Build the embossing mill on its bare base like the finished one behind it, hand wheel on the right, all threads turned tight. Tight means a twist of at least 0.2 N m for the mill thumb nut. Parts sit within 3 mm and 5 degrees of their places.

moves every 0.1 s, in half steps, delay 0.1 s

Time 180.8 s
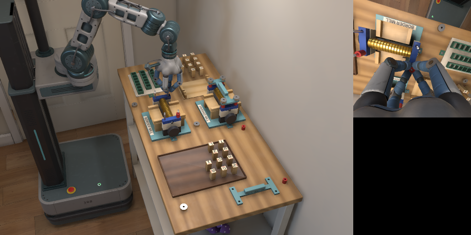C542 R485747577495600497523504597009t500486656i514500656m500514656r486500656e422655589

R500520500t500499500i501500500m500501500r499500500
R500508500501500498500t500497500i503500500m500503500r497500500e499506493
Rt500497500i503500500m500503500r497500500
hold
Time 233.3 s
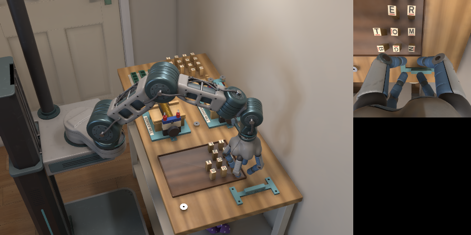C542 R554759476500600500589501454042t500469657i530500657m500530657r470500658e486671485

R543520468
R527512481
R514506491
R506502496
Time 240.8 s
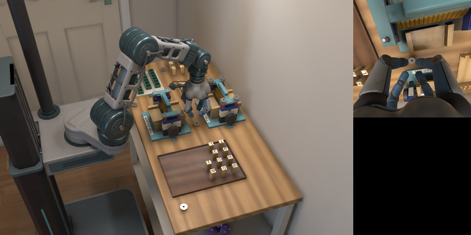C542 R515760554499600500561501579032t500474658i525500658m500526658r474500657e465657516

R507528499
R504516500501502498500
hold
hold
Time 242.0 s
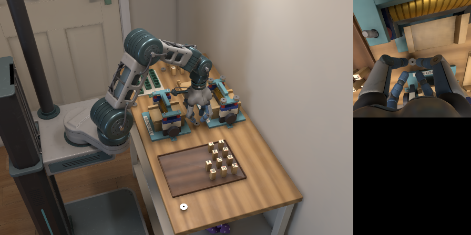C542 R516766554500600500562500578032t500474658i526500658m500526658r474500657e469659518

R500536500
R500530500
R500522500
R500512500
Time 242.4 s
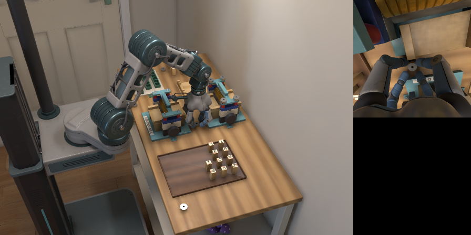C542 R516773554500600500562500578032t500474658i526500658m500526658r474500657e472662520

hold
hold
Rt500506500i495500500m500495500r504500500
hold
Rt500505500i495500500m500495500r505500500
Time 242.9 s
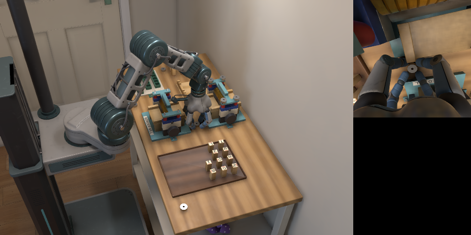C542 R516775554500600500562500578030t500475658i525500658m500525658r475500657e472663521

Ri499500500m500499500r501500500
Rt500504498i494500497m500494497r505500498
Rt500507497i489500495m500489495r509500496
Ri491500496m500490496
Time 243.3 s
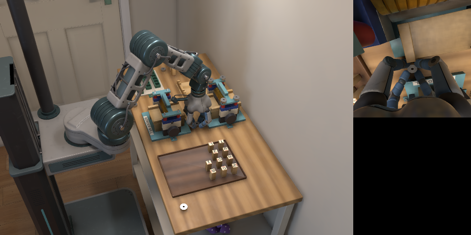C542 R516775554500600500562500578021t500480658i521500657m500521657r479500657e472663521

Rr506500497
Rm500492496
hold
R498484499500498500500t500505498i493500497r505500498
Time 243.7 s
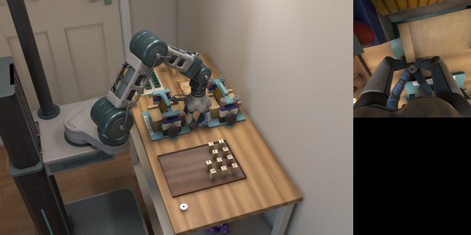C542 R516775554500600500562500578019t500481657i519500657m500520657r481500656e472663521

R498458499500496500500
R493426495500478500500
R486396492500448500500
R477388487500420500500t500505497r506500497
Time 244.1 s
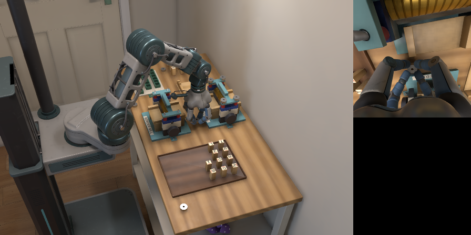C542 R516769554500600500560500580019t500481657i519500657m500520657r480500656e469659518

R474398483499402502500t500506497i491500496m500490496r508500497
R473414483497392501500t500507496i490500495m500489495r509500496
R472426484497390501500t500509495i486500493m500486493r512500494
R468444483500390500500m500485493
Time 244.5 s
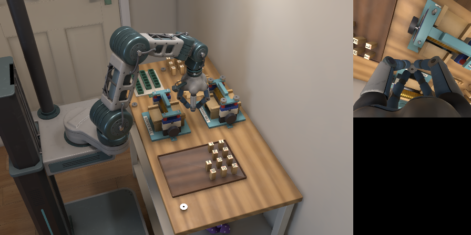C542 R511748551500600500506500600019t500481657i519500657m500520657r481500656e458653510

R471468482500390500500t500510495i484500492m500483491r514500492
R473486481499390502500t500511495i483500491m500482490r515500492
R473492483497390501500
R470494484500392500500
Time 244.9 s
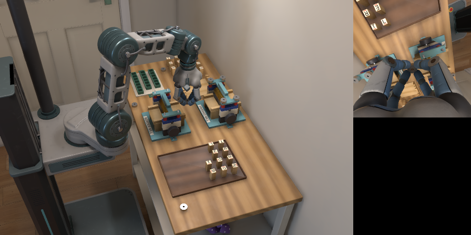C542 R504738547500600500426500568018t500482656i519500656m500519657r481500656e450650504

R471494482500394500500
R476494484499406502500
R481496488499424502500
R486496492500446500500
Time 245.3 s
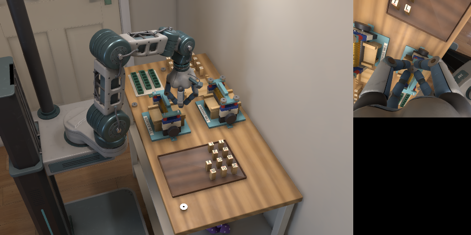C542 R499736543500600500400500501018t500482656i519500656m500519656r481500656e446649500

R490498494500466500500
R495498496500482500500
R500500500500492500500t500509496i486500493m500485493r512500494
Rt500507497i489500495m500488494r509500496
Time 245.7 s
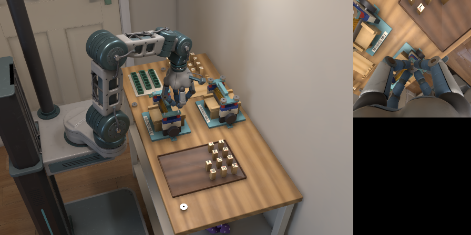C542 R496736542500600500404500472018t500482656i519500656m500519656r481500656e443649498

hold
hold
Rr510500495
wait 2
R497518501
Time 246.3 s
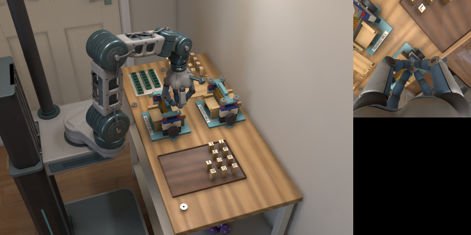C542 R496736542500600500404500471019t500481656i519500657m500519657r481500656e444649498

R497536501
R497536501
R499524502t500509496i486500493m501486493r512500494
R499516502t500507497i488500495m501487494r510500495
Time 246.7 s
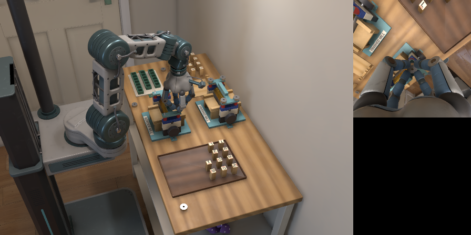C542 R496741542500600500404500471019t500481656i519500657m500519657r481500656e445649499

R500514500
hold
Rt500508497i487500494r511500495
Rt500509496i485500493m501485493r513500494
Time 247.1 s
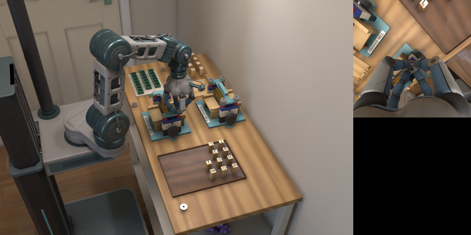C542 R496744542500600500404500471019t500481657i519500657m500519657r481500656e446650500

Rt500508496i488500494m501488494r509500495
Ri487500493m501487493r511500494
R498502499500524500500t500510495i485500492m501485492r513500493
R497502501500566500500i484500491m501483491r514500493
R499500502500600500500t500511495i483500491m501483491r515500492e501506498
R500500500500612500500m501483491
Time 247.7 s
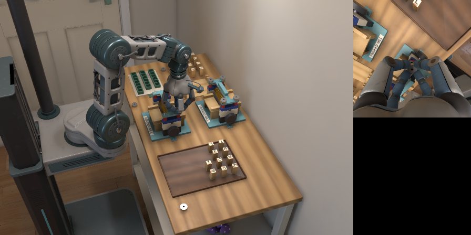C542 R496744542500600500401500483018t500481656i519500657m500519656r481500656e446650500

R498500499500614500500m501482491
R499502502500614500500m501482491
R499500502500614500500m501483491
R497500501500614500500
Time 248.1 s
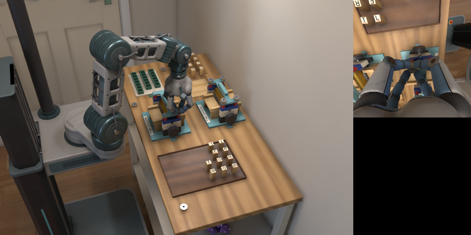C542 R496744542500600500425500566018t500481657i519500656m500519656r481500655e446650500

R499500502500614500500
R499500502500614500500
R499500502502614501500
R499500502502614501500
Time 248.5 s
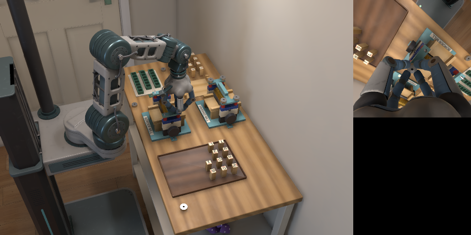C542 R496744542500600499496501600018t500481657i519500656m500519656r481500655e446650500

R499500502500614500500
R499500502500614500500
R499500502500614500500
R499500502500614500500e501506496
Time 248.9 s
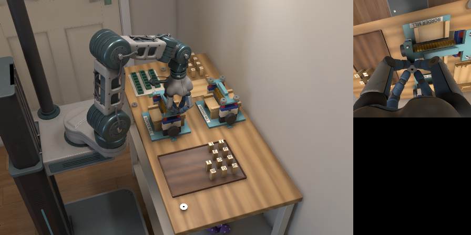C542 R496744542500600500570500571018t500481657i519500656m500519656r481500655e446650500

R500500500500614500500
R500500500503614499500
R499502502502614501500
R500500500500614500500
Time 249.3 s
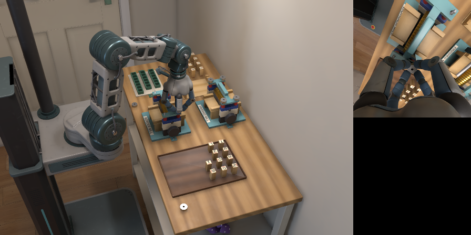C542 R496744542500600500600500498018t500482656i519500656m500519656r481500655e446650500

R500500500500614500500
R500500500500614500500
R500500500500614500500
R500500500500614500500
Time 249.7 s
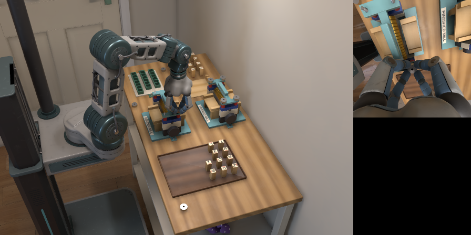C542 R496744542500600500568500426018t500482656i519500656m500519656r481500655e446650500

R500500500500614500500
R500500500500614500500
R500500500500614500500t500506498i491500496m500491496r508500497
R500500500500614500500t500501500i499500500m500501500r499500500
